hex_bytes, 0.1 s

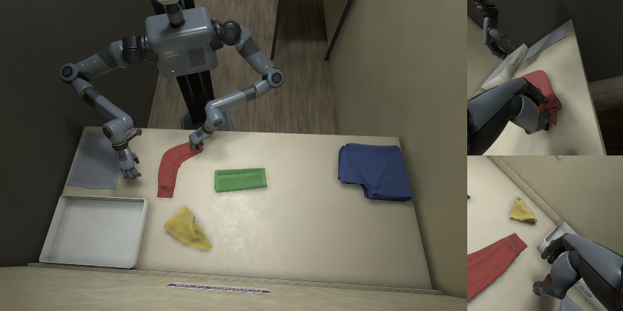R -493 1066 388, 1 100 0, 14 0 -99, 49, tips 16 14 123, 27 80 125, 6 80 125, -16 80 121. L -233 1179 569, -6 100 -3, 89 7 45, 1, tips 18 -44 119, 25 -60 123, 6 -61 123, -14 -59 121. Base. Camera 1196, -3 92 39, 100 4 0

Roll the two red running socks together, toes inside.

8008008008008008007B78008008008008008008008008008008008008007FA7FE800800800FFF80080080080080080080080C7FC800800800800800800
